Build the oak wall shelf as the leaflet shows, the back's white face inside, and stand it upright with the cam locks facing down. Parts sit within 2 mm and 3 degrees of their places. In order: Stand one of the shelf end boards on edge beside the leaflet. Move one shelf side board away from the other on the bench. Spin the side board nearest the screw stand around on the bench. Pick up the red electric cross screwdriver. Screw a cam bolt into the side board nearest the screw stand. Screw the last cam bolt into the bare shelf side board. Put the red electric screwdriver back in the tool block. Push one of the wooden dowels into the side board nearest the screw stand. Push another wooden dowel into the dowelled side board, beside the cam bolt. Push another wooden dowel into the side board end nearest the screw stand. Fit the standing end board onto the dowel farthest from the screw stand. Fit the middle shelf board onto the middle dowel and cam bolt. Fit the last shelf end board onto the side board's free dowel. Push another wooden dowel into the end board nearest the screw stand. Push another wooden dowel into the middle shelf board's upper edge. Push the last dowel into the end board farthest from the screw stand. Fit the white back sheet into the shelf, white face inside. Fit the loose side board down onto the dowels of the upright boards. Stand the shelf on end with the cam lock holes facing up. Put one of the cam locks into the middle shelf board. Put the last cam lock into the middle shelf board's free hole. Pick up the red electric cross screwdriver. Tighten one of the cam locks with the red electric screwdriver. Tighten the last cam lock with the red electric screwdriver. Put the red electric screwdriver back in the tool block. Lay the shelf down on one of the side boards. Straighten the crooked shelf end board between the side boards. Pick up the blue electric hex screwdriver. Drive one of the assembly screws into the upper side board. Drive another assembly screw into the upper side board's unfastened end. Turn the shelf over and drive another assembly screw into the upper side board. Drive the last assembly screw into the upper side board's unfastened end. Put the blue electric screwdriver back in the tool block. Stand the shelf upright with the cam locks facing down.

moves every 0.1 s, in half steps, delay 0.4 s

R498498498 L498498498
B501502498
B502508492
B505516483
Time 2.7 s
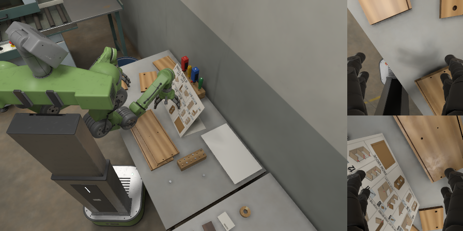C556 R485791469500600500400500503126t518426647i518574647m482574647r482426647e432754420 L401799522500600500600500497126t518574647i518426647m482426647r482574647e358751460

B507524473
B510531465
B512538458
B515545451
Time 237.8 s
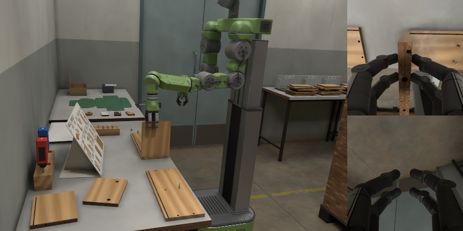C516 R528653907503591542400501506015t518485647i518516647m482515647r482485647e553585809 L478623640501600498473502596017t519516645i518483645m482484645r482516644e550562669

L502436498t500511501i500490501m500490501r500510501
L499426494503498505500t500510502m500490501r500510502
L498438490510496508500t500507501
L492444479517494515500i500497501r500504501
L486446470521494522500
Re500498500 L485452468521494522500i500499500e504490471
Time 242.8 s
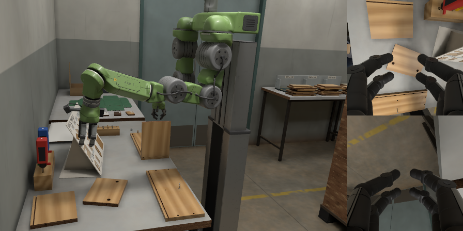C516 R482653793504591542400501507015t518485647i518516647m482515647r482485647e506584695 L424599520481597516470478593039t519528646i518472646m482472646r482528647e503552547

R468494476490480502500t500501500i500498500m500498500r500502500 L505540495511488506500
R466494474492478502500i500499500r500502500 L503536495509488506500
R462496467490476502500 L504536497509488506500
R460494465488476501500r500501500 L505538497509488506500
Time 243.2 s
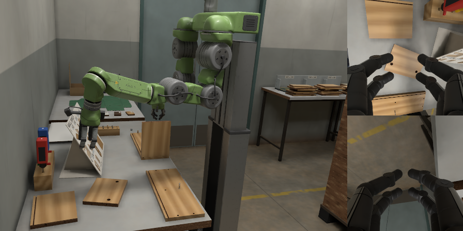C516 R480653791501592540400501501006t518490647i518512647m482512647r482488647e506584695 L424603520478596519466474591039t519528646i518472646m482472646r482528647e504554546

R460494464490476500500 L505538495509488506500
R462494463490478500500 L505540495511488506500
R463496461490480500500 L503540495511488506500
R457492452487476499500 L503540495509486504500
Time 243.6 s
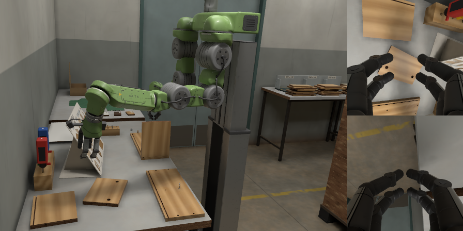C516 R472652785494594533401499485004t518490647i518510647m482510647r482490646e505583694 L425611520473593524460466585039t519528646i518472646m482472646r482528647e506559546

R448492439484470499500 L505538497509488504500
R444494428484468499500 L505536497509488506500
R442494420484468499500 L503534495509488506500
R453496430485474499500 L503534495509488506500
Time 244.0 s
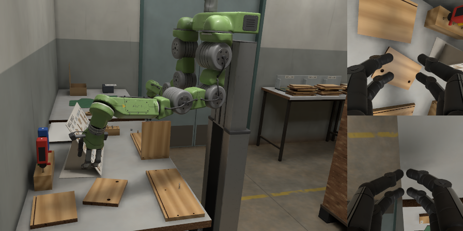C516 R463651777490596525405498469004t518490647i518510647m482510647r482491646e503582693 L425620519467590529454458578039t519528646i518472646m482472646r482528647e509563545

R467494448488482501500 L503536495509490506500
R470496447488484501500 L505538497509488506500
R466496436488480501500 L505538497511486506500
R465498432487480499500 L505540497511488506500
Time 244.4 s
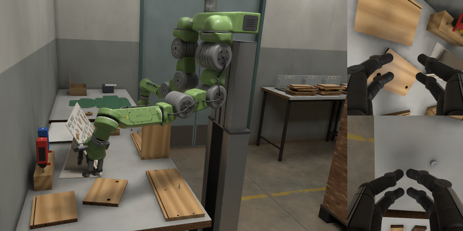C516 R451650762487599511415495448004t518490647i518510647m482510647r482491646e501581690 L425628518461586532449451570039t519528646i518472646m482472646r482528647e511567545

R468496437490482500500 L503540495511488506500
R473498440490482500500 L503538495509488504500
R475498440488482501500 L504536497509488504500
R471498429486480501500 L506536499509488506500
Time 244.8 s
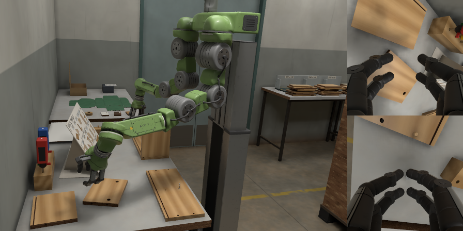C516 R443650749487599501423490437003t518490647i518510647m482510647r482491646e499580688 L425636518455582535445443561039t519528646i518472646m482472646r482528647e513571544

R467498409485476499500 L505536497509488506500
R466498397484474499500 L505540497509488506500
R468498394482474502500 L503544495511486506500
R471500394482474502500 L504536497509488504500
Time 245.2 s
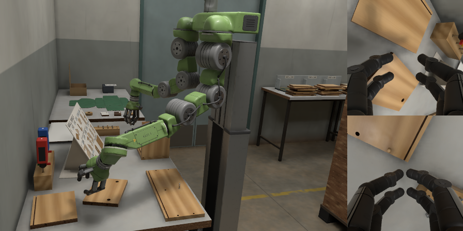C516 R436649735488599492432486428003t518490647i518510647m482510647r482491646e498579685 L425644517449578537442437552039t519528646i518472646m482472646r482528647e513574543

R475500391484476499500
R481500390484476499500
R483500391484476501500
R487500390484476501500
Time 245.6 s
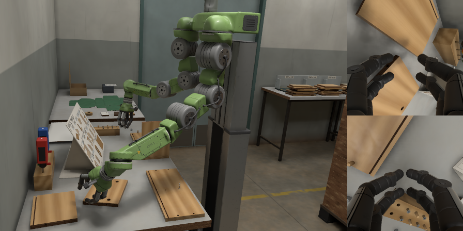C516 R429649714491597479446477419003t518490647i518510647m482510647r482491646e496578681 L426653516442572538440431541039t519528646i518472646m482472646r482528647e514578541

R491500389484476501500
R495500389484476501500
R499500388484476499500
R503502389484476499500
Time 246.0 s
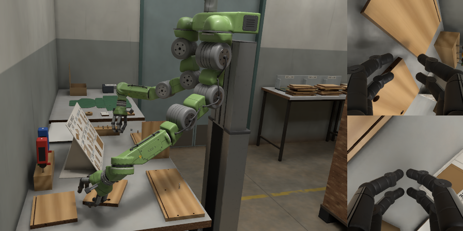C516 R424649690496594467461468413003t518490647i518510647m482510647r482491646e495578676 L426655516441571538440430538039t519528646i518472646m482472646r482528647e514579541

R505502389484476501500
R508502390484476501500
R511502389484476501500
R514502391486478503500
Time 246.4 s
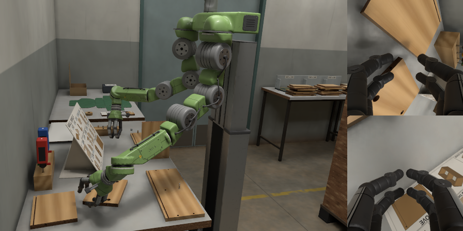C516 R423649665503590457477459412003t518490647i518510647m482510647r482491646e494578672 L426655516441571537440430538039t519528646i518472646m482472646r482528647e514579541

R515504397486480503500
R514504413488484502500
R511502436492490502500
R512504440492488502500
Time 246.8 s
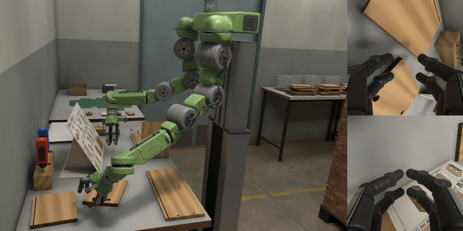C516 R425650641512585449493449414003t518490647i518510647m482510647r482491646e493579667 L426655516441571537440430538039t519528646i518472646m482472646r482528647e514579541

R515506425490484502500
R518508412488480502500
R521508406489480504500
R520508418491484504500
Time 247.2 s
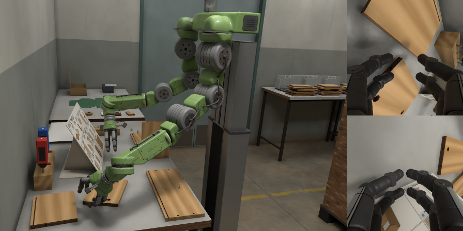C516 R428651622517582445504444417003t518490647i518510647m482510647r482491646e492580663 L426655516441571538440430538039t519528646i518472646m482472646r482528647e514579541

R516506439493486504500
R516508441493486504500 L502498502
R520510428491484504500
R522512420491482506500
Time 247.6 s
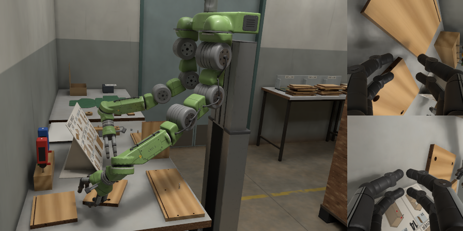C516 R432653604523578442517438423003t518490647i518510647m482510647r482491646e489581658 L426655516441571537440430538039t519528646i518472646m482472646r482528647e514579541

R520514420493484506500
R516510448495490505500
R508502480
hold
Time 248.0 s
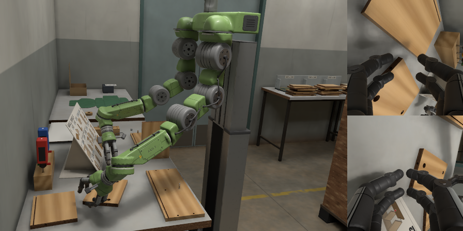C516 R436655589528575441527435429003t518490647i518510647m482510647r482491646e486582653 L426655516441571537440430538039t519528646i518472646m482472646r482528647e514579541

hold
hold
hold
hold
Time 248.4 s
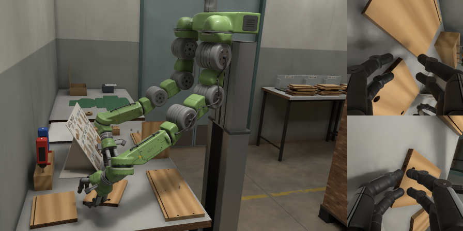C516 R439657577531574441534433434003t518490647i518510647m482510647r482491646e484582648 L426655516441571538440430538039t519528646i518472646m482472646r482528647e514579541

L499498504
L499498504
hold
hold
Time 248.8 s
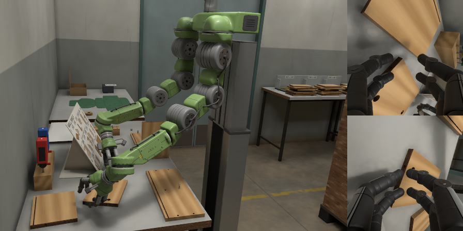C516 R439657577531574440534433434003t518490647i518510647m482510647r482491646e484582648 L426655516441571538440430538039t519528646i518472646m482472646r482528647e514579541

R500508498 L502506498500500502500
R499516496 L501516494
R499520496502498498500 L501522496
R500520498 L500520500500500500500
R502516498500500500500 L501516506
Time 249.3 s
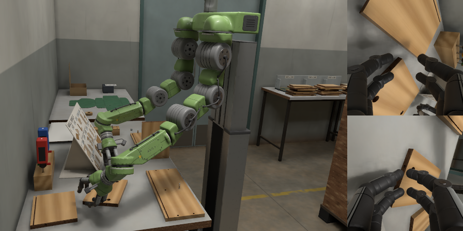C516 R439657577531574440534433434003t518490647i518510647m482510647r482491646e484582648 L426655516441571538440430538039t519528646i518472646m482472646r482528647e514579541

R504512497 L502510508
R501504496 L502504510
R501500494 L502500510
R503500493 L502498512
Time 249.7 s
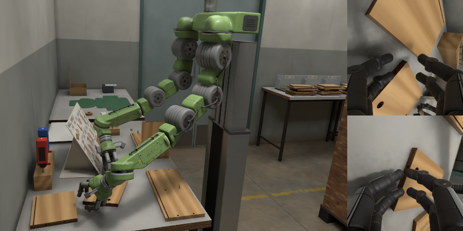C516 R438661576532574441534433434003t518490647i518510647m482510647r482491646e481582646 L425660515440570538441429538039t519528646i518472646m482472646r482528647e512579539

R501500494 L502498512
R501500494 L502498512
R500500492 L503498514
R500500492 L503502516m500502500
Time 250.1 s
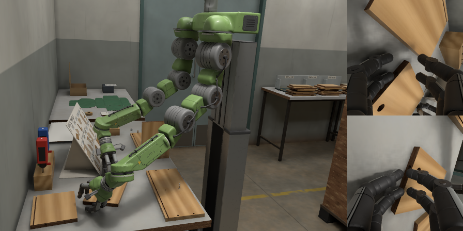C516 R438663575532574441534433434003t518490647i518510647m482510647r482491646e480582645 L425661517440570538441429538039t519528646i518472646m482472646r482528647e512580540

R500500490 L504504518m500504500
R502502491 L502500518502502498500m500506500
Rr500503501 L502496520501504496500m500507500e502504510
R503502493 L500488520497506496500m500510499
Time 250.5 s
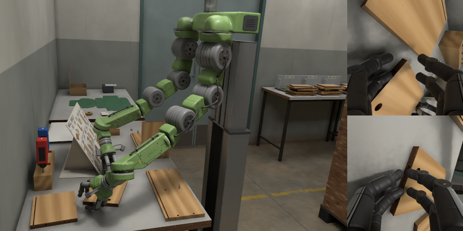C516 R438663574531575441534433434003t518490647i518510647m482510647r482490646e479582644 L425661518440571537441429539039t519528646i518472646m482469646r482528647e513580541

R503500495r500505501 L500478520495508495500m500513499
R504498497r500506500 L499466525490510492500m500517498
R504500499r500507499 L500458529488514490500m500518498
R502498502r500509498 L499452533485516489500m500520497
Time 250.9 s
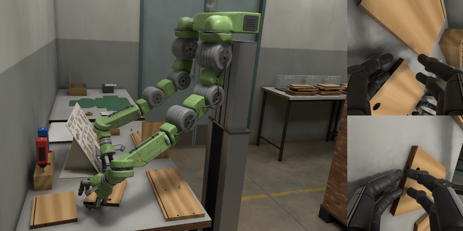C516 R438663573531575441534434433003t518490647i518510647m482510647r482487647e479582644 L425659519441572537441431541039t519528646i518472646m482464647r482528647e513580542

R502498502r500510497 L498452537483518487500m500520496
R500498502r500511497 L497450544481520488500m500520496
R500500502r500512496 L498448547481520488500m500518496
R501502504r500513496 L501450551481520486500m500518496
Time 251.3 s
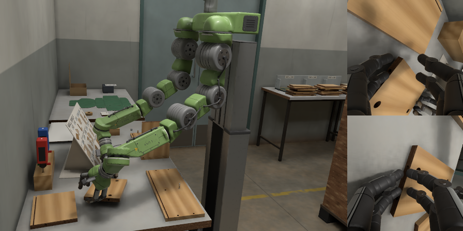C516 R438663574531575441534434433003t518490647i518510647m482510647r482485649e479583644 L425653521448578534442438553039t519528646i518472646m482464648r482528647e514578546

R503502504r500514495 L499454555481522486500m500518496
R502504502r500515494 L500458559481522486500m500517496
R502506502 L501460563479520486500
R502506502m500499501r500513494 L502466567479520486500
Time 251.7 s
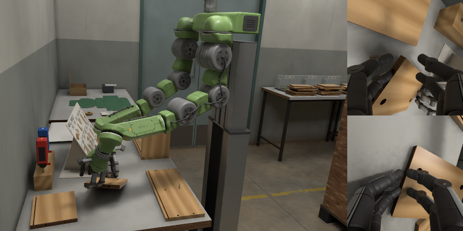C516 R438663575531575441534433434003t518490647i518510647m482510646r482485649e480583645 L424641527460587527446453570039t519528646i518472646m482469647r482528647e514574551

R503506504r500513494 L502472569481522486500
R503506504m500499502 L502476569481522486500
R501506504r500513493 L505480571479520486500
R503506505r500508496 L505484573479520486500
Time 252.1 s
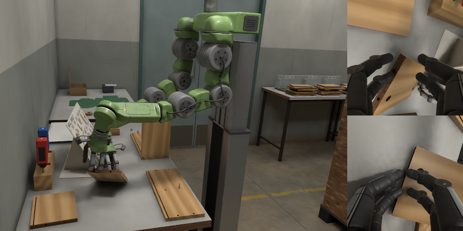C516 R438663577531574441534433434003t518490647i518510647m482510646r482489648e480583646 L425631537472595516455472585039t519528646i518472646m482472646r482528647e513569557

R501506506r500497502 L505490574481520486500m500512498
R503508505m500500502r500495502 L507496572481520488500m500509499
R504506507r500495502 L506500568481520490500m500507500e489500533
R503504514m500501502 L508504566481520490500m500504501e489502533
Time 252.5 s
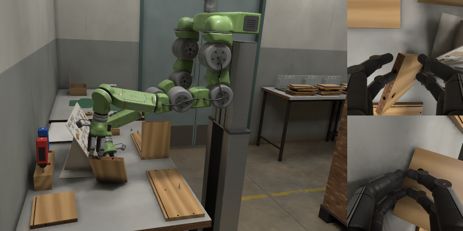C516 R438663578531574440534433434003t518490647i518510647m482509646r482496644e481583647 L425623549483599502469493595039t519528646i518472646m482475645r482528647e511565563

R503498522 L509508563483518489500m500502502e487502533
R502490530m500501500 L510510557483516489500m500500502
R503486536m500500499 L511512551486514491500m500498503
R503482534 L511514543489512494500m500497503
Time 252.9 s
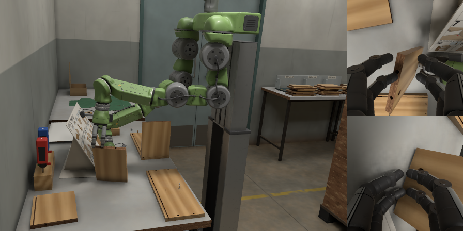C516 R438664580531574440534433434003t518490647i518510647m482508647r482492646e481584648 L426619563492599487484512598039t519528646i518472646m482480644r482528647e508562570

R504478530m500500499 L509514533493510495500m500496503
R505480522 L509514523495508495500m500496502
R503484514 L507514513497504496500m500497502
R501490504
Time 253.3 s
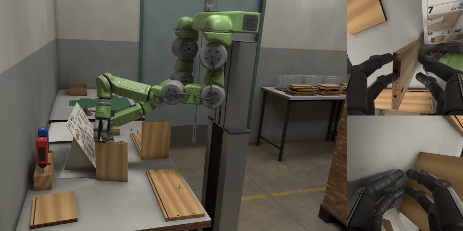C516 R439663586531574441534433434003t518490647i518510647m482509648r482491646e484584651 L427618575497597474498526597039t519528646i518472646m482479645r482528647e504561577

L506510501
hold
Lm500503500
hold
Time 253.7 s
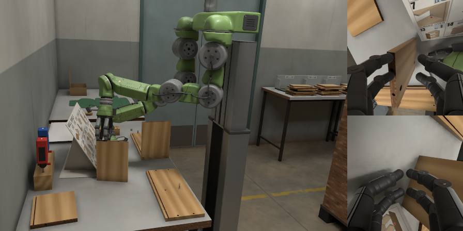C516 R439659592531574441534433434003t518490647i518510647m482509647r482491647e487583654 L427619580499595468504532595039t519528646i518472646m482472647r482528647e503560580

Lm500504499
L506510499502500500500m500505499
hold
Li500500501
Lm500505499
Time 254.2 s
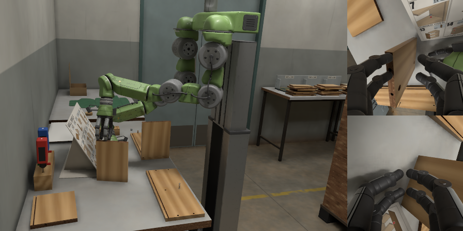C516 R439658591532574441534433434003t518490647i518510647m482509647r482491647e486583654 L427619580499595468504532595040t519528646i518472646m482470647r482528647e503560581

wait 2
L504496497
L505482495506500499500
L506478491512500499500m500501500
R504498499 L507482486518500500500m500498500
L510486478526500499500
L511486473532500497500m500498500e507500466
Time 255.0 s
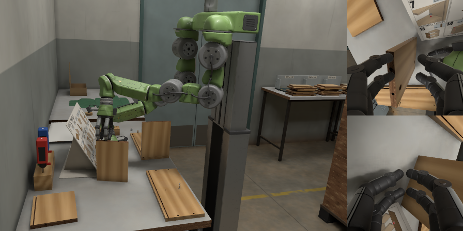C516 R439658591532574441534433434003t518490647i518510647m482509647r482491647e486583654 L428618580499595469505531595040t519528646i518472647m482474646r482528647e503560581

L510486471533500499500e506508468
Re500502500 L507488476528500498500e502512473
L505492487516500499500
hold
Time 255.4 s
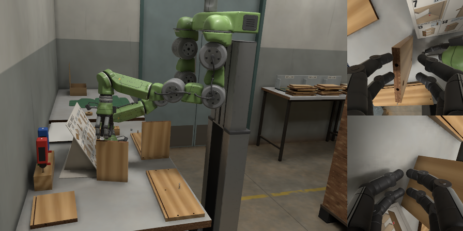C516 R439658591532574441534433434003t518490647i518510647m482509647r482491647e487583654 L429615577499599484505516599040t519528646i518472647m482473646r482528647e505559576

hold
hold
hold
hold
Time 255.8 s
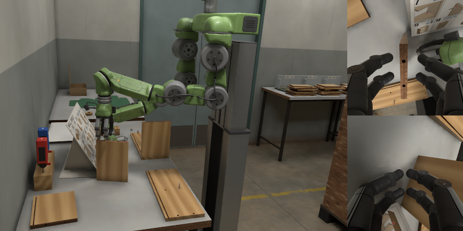C516 R439658591532574441534433434003t518490647i518510647m482509647r482491647e487584654 L430613573500600500505500600040t519528646i518472647m482473646r482528647e507560571

L504502497
hold
L504500499
hold
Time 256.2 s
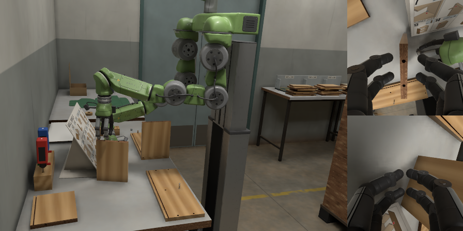C516 R439658591532574441534433434003t518490647i518510647m482509647r482491647e487584654 L430613574500600500505500600040t519528646i518472647m482473646r482528647e507560571

hold
hold
hold
hold
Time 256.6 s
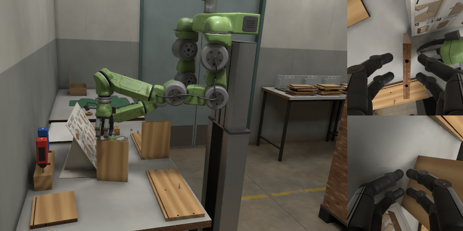C516 R439658591532574441534433434003t518490647i518510647m482509647r482491647e487584654 L430613573500600500505500600040t519528646i518472647m482473646r482528647e507561571

hold
Re493486497 L502502500500498500500i500502499
L500516500500496500500r500499500
L498532500500496502500t500490497i500516495m500515496r500485495
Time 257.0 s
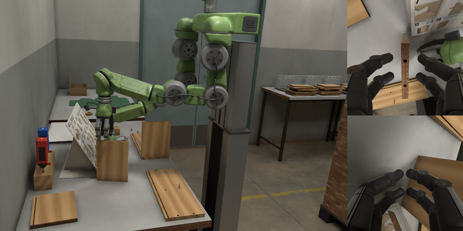C516 R439658591532574441534433434003t518490647i518510647m482509647r482491647e487584654 L430613573500600500505500600040t519528646i518472647m482473646r482528647e507561571

L500542502t500499500i500502500m500501500r500498500
L500540500500498500500t500494499i500509498m500509498r500491498
L502538500t500482494i500524490m500525490r500475490
L502534500t500498500i500502500m500503500r500497500
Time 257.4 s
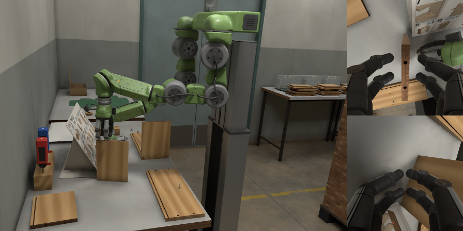C516 R439658591532574441534433434003t518490647i518510647m482509647r482491647e486582653 L430616573500600500503500600037t519527646i518474646m482473646r482527646e507560571

L502520502t500507503i500489504m500489504r500510504
L504516501t500500502i500500502m500501502r500499501
Lt500481493i500526488m500526488r500474488
Lt500466481i500545470m500545470r500455470
